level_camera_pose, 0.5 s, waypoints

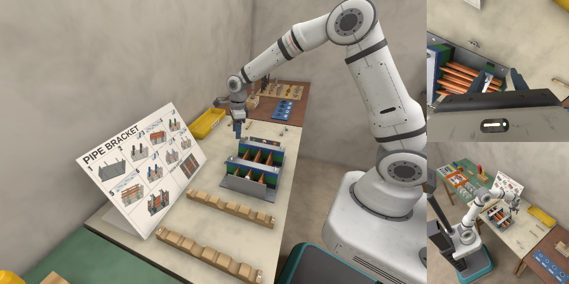R 88 442 757, 0 100 0, -10 0 100, 57. Base. Camera 558, -2 54 84, 100 4 0
R522610439500600500490500600057 B500500500

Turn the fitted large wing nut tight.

R530611444500600500481500598056
